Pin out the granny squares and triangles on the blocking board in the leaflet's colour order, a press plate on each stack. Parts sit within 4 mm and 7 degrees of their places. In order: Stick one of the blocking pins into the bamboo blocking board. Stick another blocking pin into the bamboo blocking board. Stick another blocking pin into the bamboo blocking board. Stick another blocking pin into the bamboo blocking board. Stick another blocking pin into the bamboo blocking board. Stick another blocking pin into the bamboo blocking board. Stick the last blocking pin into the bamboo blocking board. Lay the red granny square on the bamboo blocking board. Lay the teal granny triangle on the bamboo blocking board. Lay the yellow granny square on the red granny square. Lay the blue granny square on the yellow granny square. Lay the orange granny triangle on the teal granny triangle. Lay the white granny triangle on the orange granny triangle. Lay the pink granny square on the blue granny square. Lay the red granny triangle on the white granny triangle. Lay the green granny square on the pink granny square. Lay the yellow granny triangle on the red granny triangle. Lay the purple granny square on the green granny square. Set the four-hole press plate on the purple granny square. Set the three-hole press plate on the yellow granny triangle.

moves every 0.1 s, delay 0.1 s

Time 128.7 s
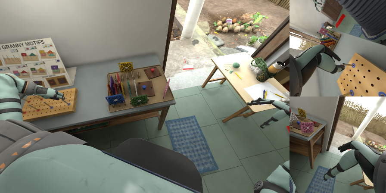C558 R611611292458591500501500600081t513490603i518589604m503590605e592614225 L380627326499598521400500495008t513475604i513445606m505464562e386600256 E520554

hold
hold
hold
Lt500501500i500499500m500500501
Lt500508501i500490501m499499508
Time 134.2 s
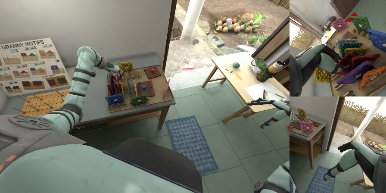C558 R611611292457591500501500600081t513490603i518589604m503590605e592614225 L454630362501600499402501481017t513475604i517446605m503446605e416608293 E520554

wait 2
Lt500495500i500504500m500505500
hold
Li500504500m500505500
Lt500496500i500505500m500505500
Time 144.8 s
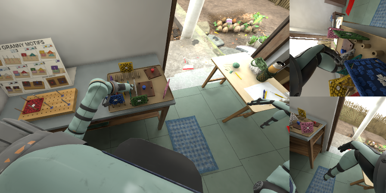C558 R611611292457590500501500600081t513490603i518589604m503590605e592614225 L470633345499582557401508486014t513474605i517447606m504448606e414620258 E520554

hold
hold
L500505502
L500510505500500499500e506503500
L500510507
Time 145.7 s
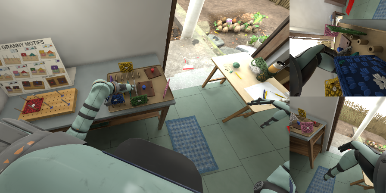C558 R611611292457591500501500600081t513490603i518589604m503590605e592614225 L470639349500582557401509486014t513474605i517447606m504448606e416620259 E520554

hold
hold
Lt500494500i500506500m500506500
hold
Lt500494500i500506500m500506500
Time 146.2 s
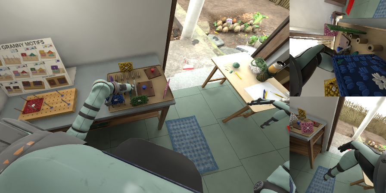C558 R611611292457590500501500600081t513490603i518589604m503590605e592614225 L470639349500582557401509486007t513470605i517451606m504451606e416620259 E520554

Lt500494500i500505500m500501499
L499495499t500494500i500501500
L499488499t500496498i500504498m500503498
L499477500t500492496i500507497m500506498
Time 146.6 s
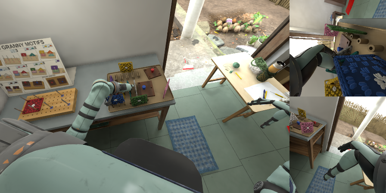C558 R611611292457590500501500600081t513490603i518589604m503590605e592614225 L470638349500582557401509486003t513467606i518452607m504451606e416620260 E520554

L499468500i500508497e496496513
L500458499t501491497e495495518
L500449499e491491527
L497448500496499500500e486484537
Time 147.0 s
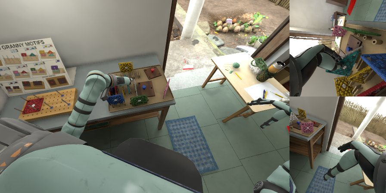C558 R611611292457590500501500600081t513490603i518589604m503590605e592614225 L470619349500582557401509486002t513468605i518454605m504454605e413617269 E520554

L492454500488497501500e480474546
L481465499481495502500
L469477499476494503500
L461486498474492504500
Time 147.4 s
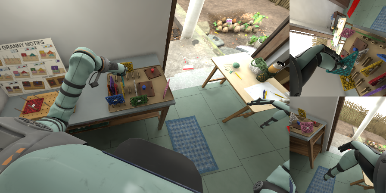C558 R611611292457590500501500600081t513490603i518589604m503590605e592614225 L464605348495592539402503480002t513468605i518454605m504454605e405608283 E520554

L456491497474491506500
L454495496475490507500e469457508
L453498496476489507500e474460504
L452500496476489508500e477460502
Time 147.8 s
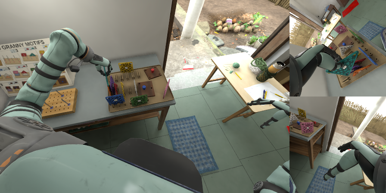C558 R611611292457591500501500600081t513490603i518589604m503590605e592614225 L442603345482598495407481467002t513468605i518454605m504454605e386584290 E520554

L452501496477489510500e482461502
L452503496479489511500
L452505496480489512500
L452506495480489513500
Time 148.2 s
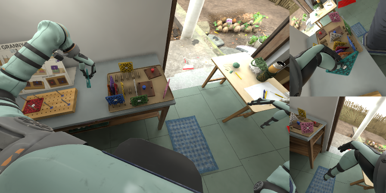C558 R611611292458591500501500600081t513490603i518589604m503590605e592614225 L420604343471587460419455463002t513468605i518454605m504454605e379567291 E520554

L452507495481489514500
L453509495483489515500e502485509
L454510495483489517500e506493512
L454512495483490518500
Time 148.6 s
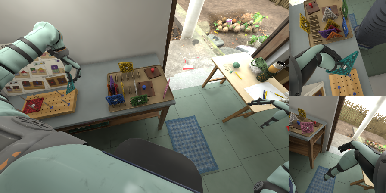C558 R611611292458591500501500600081t513490603i518589604m503590605e592614225 L398608340463563432438429467002t513468605i518454605m504454605e380559294 E520554

L455513495485490519500
L458516495486491520500
L461518495486492521500
L467519496488493520500t501490496i499506498m500503499
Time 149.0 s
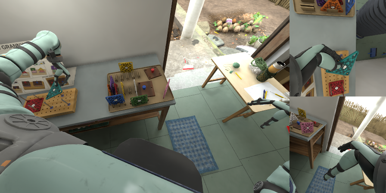C558 R611611292458591500501500600081t513490603i518589604m503590605e592614225 L381614338461538416463410477002t513468605i518454605m504454605e384560299 E520554

L477519497490494518500
L487518498493497514500e520513517
L496515499496499508500
L500510499498500504500
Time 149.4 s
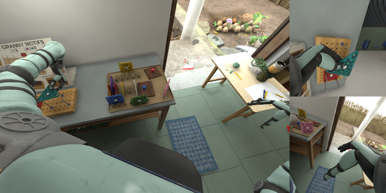C558 R611611292458591500501500600081t513490603i518589604m503590605e592614225 L371622337463516408487402488002t513468604i518454606m504453606e394568308 E520554

L501504499500501502500
L501500499
hold
hold
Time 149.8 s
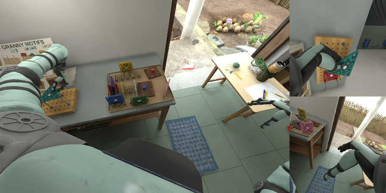C558 R611611292458591500501500600081t513490603i518589604m503590605e592614225 L371624337462515409489401489002t513468604i518454606m504453606e395569308 E520554

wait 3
L501498498
hold
L501498498
hold
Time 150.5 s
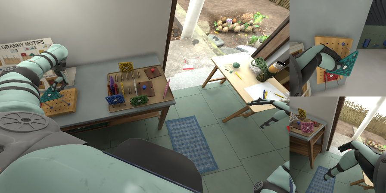C558 R611611292458591500501500600081t513490603i518589604m503590605e592614225 L372624337462515409489401488002t513468604i518454606m504453606e394569308 E520554

hold
L501498500504503497500
L502498500507505495500
L502502499505503496500
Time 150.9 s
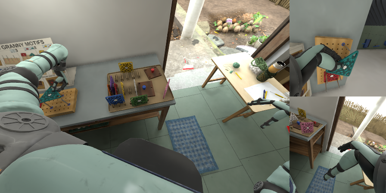C558 R611611292458591500501500600081t513490603i518589604m503590605e592614225 L372624337460520411485402485002t513468604i518454606m504453606e391567305 E520554

L501505498
L500506499
L500507499
L500507499
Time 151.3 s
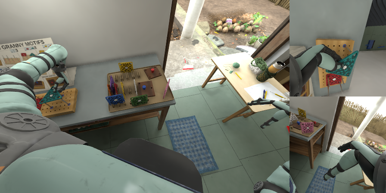C558 R611611292458591500501500600081t513490603i518589604m503590605e592614225 L372627337459523412483403483002t513468604i518454606m504453606e392570306 E520554

L500506498
L500506497
L500507498
L500507499
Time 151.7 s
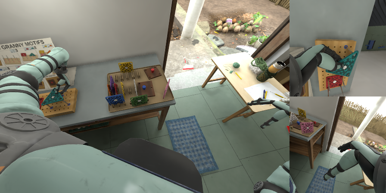C558 R611611292458591500501500600081t513490603i518589604m503590605e592614225 L372630337459523412483403483002t513468604i518454606m504453606e393571306 E520554

L501507499
L501504499
L500501499
hold
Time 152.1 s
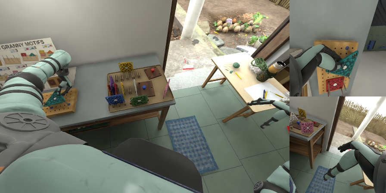C558 R611611292458591500501500600081t513490603i518589604m503590605e592614225 L372634337459523412483403483002t513468604i518454606m504453606e395574307 E520554

hold
hold
L500500498507500496500t500495499i500503499m500502500
L500503497514500492500t500501500i500501500m500501500
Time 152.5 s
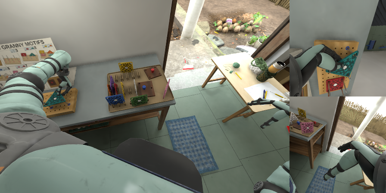C558 R611611292457591500501500600081t513490603i518589604m503590605e592614225 L372634337460528413480404479002t513468604i518453606m504453606e393573305 E520554

L499505497515500490500i500499500m500499500
L499506497513500490500t500501500i500498500m500498500
L500505499512500491500t500501500i500497500m500497500
L501503501512500492500t500503500i500497500m500497500
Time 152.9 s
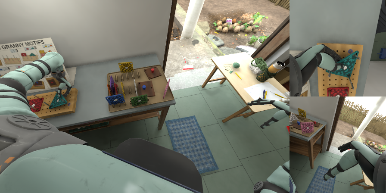C558 R611611292458591500501500600081t513490603i518589604m503590605e592614225 L372638337465550421467414460006t513470605i518451606m504452606e384570297 E520554

L503500503510500494500t500506500i500494500m500494500
L504498505507500496500t500505500m500495500
L507496507m500496499
L508493508501499499500
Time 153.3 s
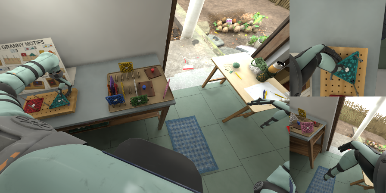C558 R611611292458591500501500600081t513490603i518589604m503590605e592614225 L374639340468560427462421452016t513475605i518446606m503446606e382569294 E520554

L506487506501499499500
L504480503503498499500
L510476506507494498500
L519474512511491498500
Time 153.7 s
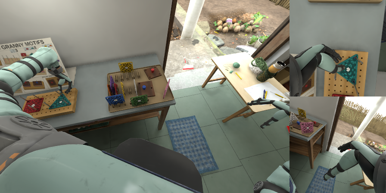C558 R611611292458591500501500600081t513490603i518589604m503590605e592614225 L376633342471564428462424447017t513475605i518445606m503445605e381566294 E520554

L530475519513489496500
L537478524514487495500
L540481528514487494500
L542484529514488494500
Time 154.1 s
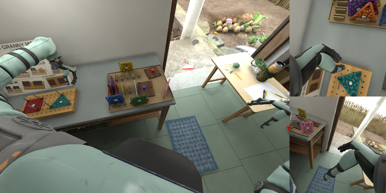C558 R611611292458591500501500600081t513490603i518589604m503590605e592614225 L393623354489580441470440425017t513475605i518445606m503445605e379560293 E520554

L544486529514488493500
L544488529513488492500
L545490529513488492500
L545492529513488492500
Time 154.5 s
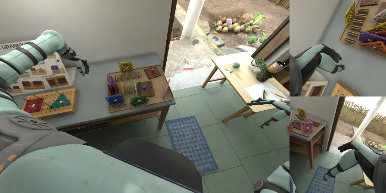C558 R611611292458591500501500600081t513490603i518589604m503590605e592614225 L410619366506589455478457413017t513475605i518445606m503445605e381561295 E520554

L545493529513489491500
L545495529513489491500
L545497529512489490500
L546498528512489489500
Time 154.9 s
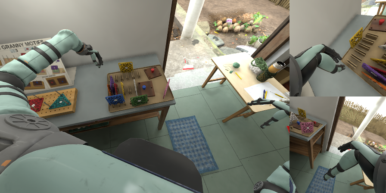C558 R611611292458591500501500600081t513490603i518589604m503590605e592614225 L433617382526593476491478403018t513475605i518445606m503445605e388569302 E520554

L545502527513489489500
L542505524513490489500
L536508519511491489500
L529511514509493490500
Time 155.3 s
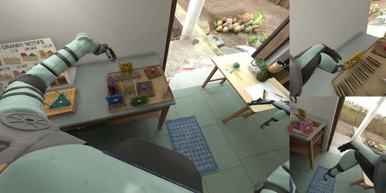C558 R611611292458591500501500600081t513490603i518589604m503590605e592614225 L452619393544590497504494400018t513475605i518445606m503445605e397579306 E520554

L520513507507495494500
L512512502504497497500
L506507500
L502502500
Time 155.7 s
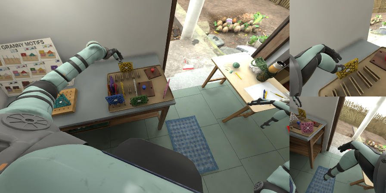C558 R611611292458591500501500600081t513490603i518589604m503590605e592614225 L458624396549587504508500400018t513475605i518445606m503445605e401584306 E520554

hold
hold
hold
L504505499501500499500
L507511499
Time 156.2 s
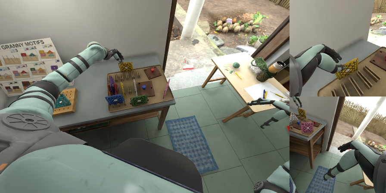C558 R611611292458591500501500600081t513490603i518589604m503590605e592614225 L458625396549587505508501400018t513475605i518445606m503445605e402586306 E520554

L507512499
L507510500
L505507500
L503504499
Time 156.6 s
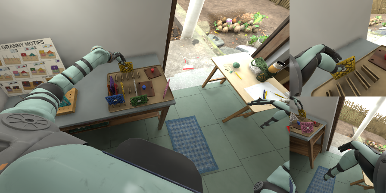C558 R611611292458591500501500600081t513490603i518589604m503590605e592614225 L461630396550587505508501400018t513475605i518445606m503445605e405588306 E520554

hold
L500499499
hold
hold
hold
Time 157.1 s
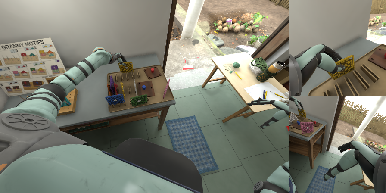C558 R611611292457591500501500600081t513490603i518589604m503590605e592614225 L462631396550587505508501400018t513475605i518445606m503445605e405589306 E520554

hold
hold
L499498499
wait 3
Lt500494500i500507500m500505500
hold
Lt500494500i500507499m500505500
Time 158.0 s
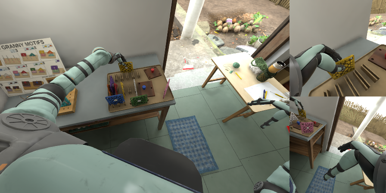C558 R611611292458591500501500600081t513490603i518589604m503590605e592614225 L462631396550587505508501400016t513475605i518446606m503446605e405589306 E520554

Lt500494500i500508499m500505500
Lt500495500m500505500
Lt500500499i499501500m500505500
Lt500496499i499503499m500501500
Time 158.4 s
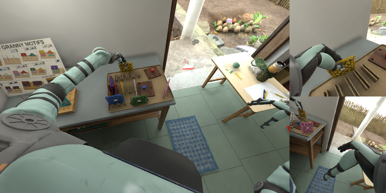C558 R611611292458591500501500600081t513490603i518589604m503590605e592614225 L462631396550587505508501400004t513469605i519454606m503452606e405589306 E520554

Lt501491497i499505498m500501499
Lt501487496i499507497m500501498
Lm500502498
L500494499t501490497
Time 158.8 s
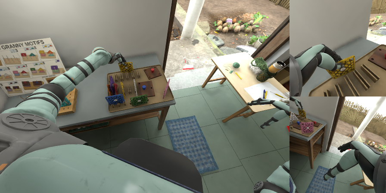C558 R611611292457591500501500600081t513490603i518589604m503590605e592614225 L462631396550587505508501400002t513468605i517454606m503453605e405589306 E520554

L500486499m500503499
L499477499499500501500i500507498
L498470498498501503500
L490469493496504509500
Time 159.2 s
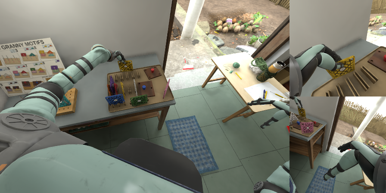C558 R611611292457591500501500600081t513490603i518589604m503590605e592614225 L461625396549587504508500400002t512468605i517454606m503453605e403584307 E520554

L476473486492507515500
L464479480489508518500
L457484476488509519500
L454488474488510518500
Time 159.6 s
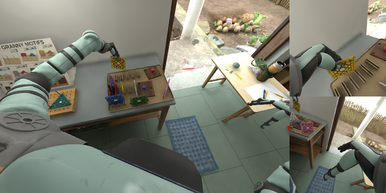C558 R611611292457590500501500600081t513490603i518589604m503590605e592614225 L449615389528596489500489401002t512468605i518454606m503453605e395571308 E520554

L452491473487510516500
L451492473487510515500
L451494473487510514500
L450496472487510513500
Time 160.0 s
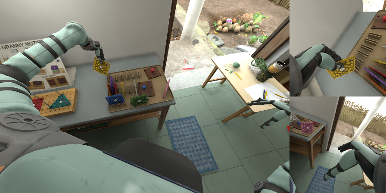C558 R611611292457591500501500600081t513490603i518589604m503590605e592614225 L427612377501595470490470405002t512468605i518454606m503453605e387561303 E520554

L450496472487510513500
L450497472486511512500
L450499472485510511500
L450500472485510511500
